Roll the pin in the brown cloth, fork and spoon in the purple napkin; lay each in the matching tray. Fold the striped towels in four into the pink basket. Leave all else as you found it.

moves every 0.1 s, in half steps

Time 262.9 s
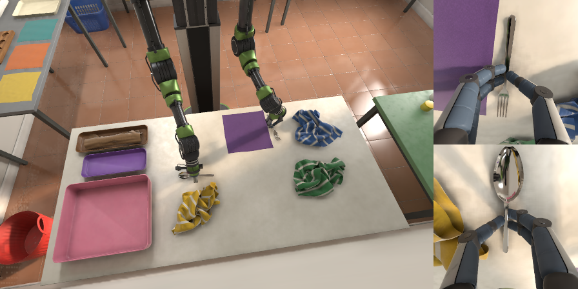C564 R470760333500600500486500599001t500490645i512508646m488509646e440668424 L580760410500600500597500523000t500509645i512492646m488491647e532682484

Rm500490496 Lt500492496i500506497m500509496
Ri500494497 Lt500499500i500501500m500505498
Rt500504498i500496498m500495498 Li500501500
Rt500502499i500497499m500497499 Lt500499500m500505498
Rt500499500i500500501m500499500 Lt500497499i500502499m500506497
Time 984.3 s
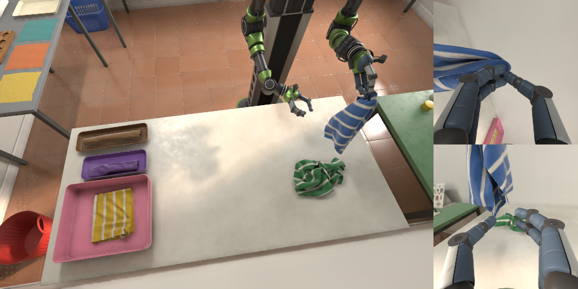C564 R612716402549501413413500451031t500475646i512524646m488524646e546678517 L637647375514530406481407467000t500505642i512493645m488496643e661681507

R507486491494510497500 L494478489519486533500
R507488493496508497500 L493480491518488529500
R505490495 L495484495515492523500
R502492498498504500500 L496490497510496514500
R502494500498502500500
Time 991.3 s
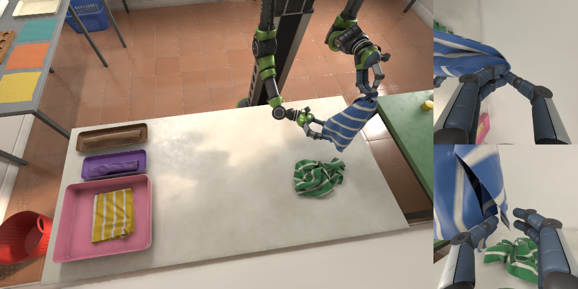C564 R624713368551478417415500448024t500479646i512520646m488521646e559680476 L636644372514545412502411455000t500505642i512493645m488496643e657680497

R507498493
Lm500503500
hold
hold
Li500507498m500503499
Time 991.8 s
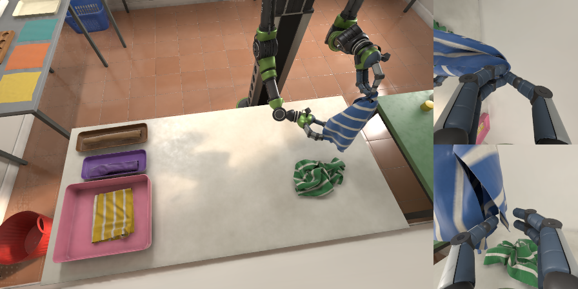C564 R624713367551477417415500447024t500479646i512520646m488521646e559679474 L636644372514545412502411455000t500505642i512493645m488496644e657680497

Lt500495498
Li500507497
Lm500504499
Lt500494498
hold
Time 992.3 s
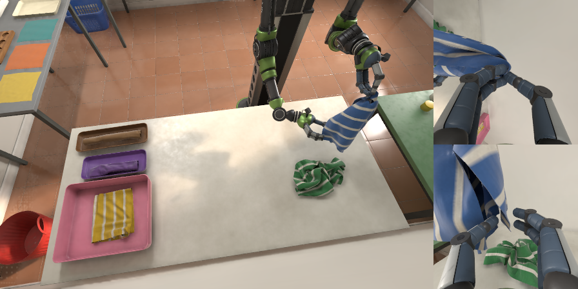C564 R624713367551477417415501447024t500479646i512520646m488521646e559679474 L636644372514545412502411455000t500505642i512493646m488496644e657680497

Li500507497
Li500508497m500504498
R500498502 Lt500494497
hold
hold
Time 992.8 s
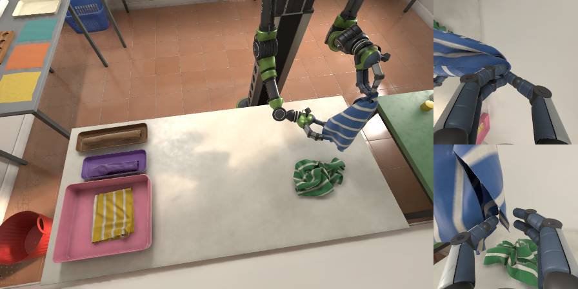C564 R624713367551477417415501447024t500479646i512520646m488521646e559679474 L636644372514545412502411455000t500505642i512493646m488496644e657680497

hold
hold
hold
hold
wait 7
R500498500t500501500i500499500m500499500
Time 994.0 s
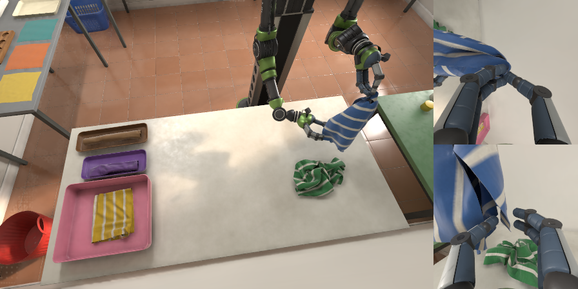C564 R624713367551477417415501447024t500479646i512520646m488521646e559679474 L636644372514545412502411455000t500505642i512493646m488497644e657680497

R501498496t500503499
R503498492t500508498i500495499m500495499
R503498492t500502500i500499500m500499500
Rt500506498i500495499m500495499
Rt500497501i500500501m500500501
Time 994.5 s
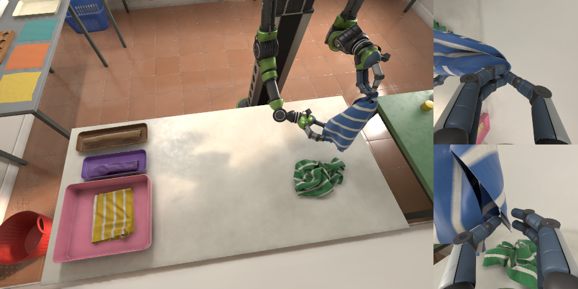C564 R625713365551477417415501447015t500485644i512517646m488517646e560679472 L636644372514545412502411455000t500505642i512493646m488497644e657680497

hold
hold
hold
hold
hold
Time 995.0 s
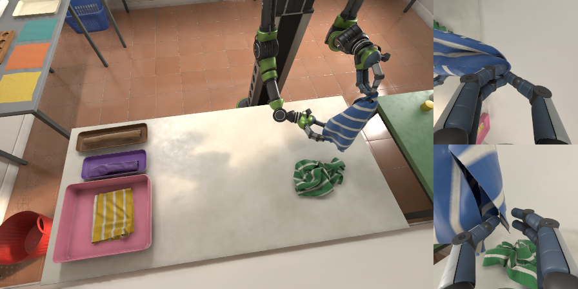C564 R625713365551477417415501447019t500481645i512518647m488518647e560679472 L636644372514545412502411455000t500505642i512493646m488497644e657680497

Rt500504500i500494500m500495500
hold
Rt500504500i500494500m500495500
Rt500504501i500494500m500494500
Rt500504500i500494500m500494500
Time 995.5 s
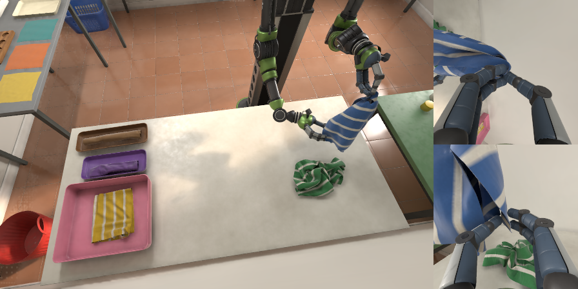C564 R625713365551477417415501447008t500486646i512511647m488512647e560679472 L636644372514545412502411455000t500505642i512493646m488497644e657680497

Rt500505500i500494500m500494500
Rt500506500i500494500m500494500
Rt500505500i500494500m500494500
Rt500505500i500494500m500494500
Rt500506499i500495499m500494499
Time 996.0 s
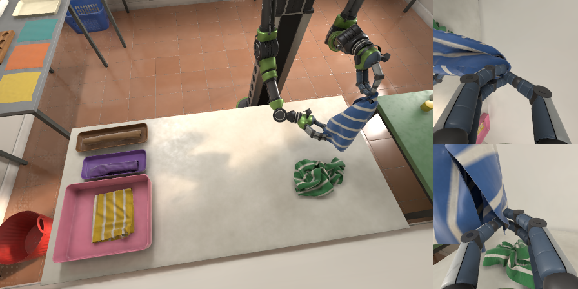C564 R625713365551477417415501447000t500492647i512504648m488505648e560679472 L636644372514545412502411455000t500505642i512493646m488497644e657680497

Rt500507499m500495499
Rt500506497i500494497m500495497
Rt500512494i500488495m500489495
Rt500518490i500483492m500484492
Rt500520490i500483492m500483492
Rt500519490
Ri500484492
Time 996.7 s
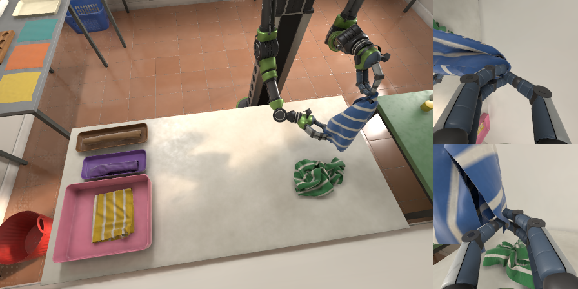C564 R625713365551478417415501447000t500493646i512503648m488503647e560679472 L636644372514545412502411455000t500505642i512493646m488497644e657680497

hold
hold
hold
hold
hold
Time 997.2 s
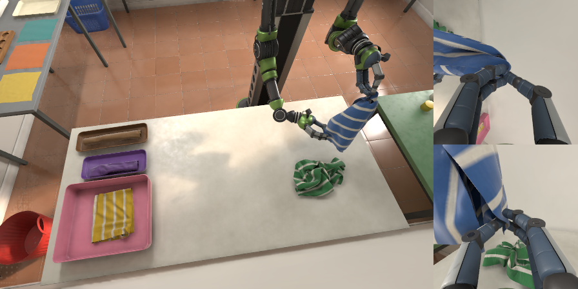C564 R625713365551477417415501447000t500493646i512503648m488503647e560679472 L636644372514545412502411455000t500505642i512493646m488497644e657680497

hold
hold
hold
hold
hold
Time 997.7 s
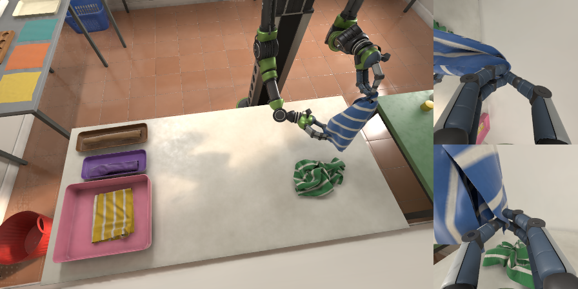C564 R625713365551477417415500447000t500493646i512503648m488503647e560679472 L636644372514545412502411455000t500505642i512493646m488497644e657680497

hold
R500498502498500502500
R496490501495498503500 L502498502500498500500
R492482501493496507500 L504500503
R484470500490492515500 L508500503
R478460501484490522500 L512502504
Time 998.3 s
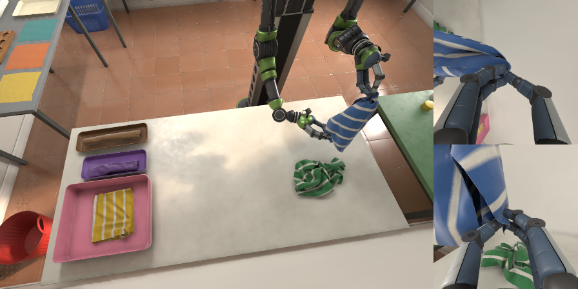C564 R624710365554477419416495446000t500493646i512503648m488503647e559679473 L637644372514545412503411455000t500505642i512493646m488497644e657680497

R474450500480490527500 L516500504
R472446500477490531500 L517502505
R472442498476492535500 L519502505498500500500
R472444500476492537500 L517502505
R472444500475496541500 L517502505
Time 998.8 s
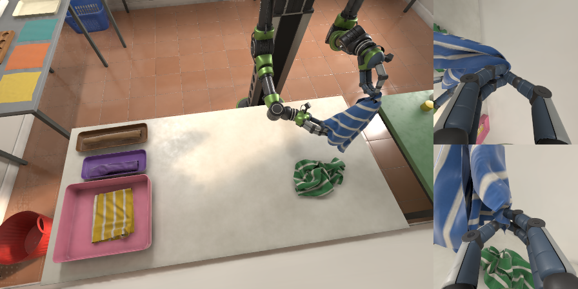C564 R618699365565478427424468443000t500493646i512503648m488503647e556680477 L640645373514545412503411455000t500505642i512493646m488497644e658681499

R472442500477496541500 L517500505
R472442500477500543500 L517502505498500500500
R472442500479502543500 L517502505
R472440500479504543500 L517502505
R472440500479506543500 L517502505498500500500
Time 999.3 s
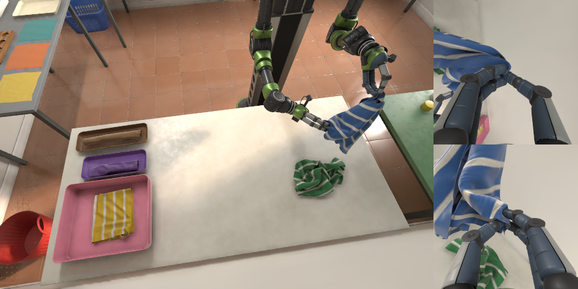C564 R612688365570488430440438450000t500494646i512502648m488503647e555681481 L644646373514544411502410456000t500505642i512493646m488497644e659681501

R472440500479508545500 L517502505
R473442502481510544500 L517502505
R473440502481514544500 L517502505498500500500
R475442502483516542500 L517502505
R475440502483518542500 L517502505
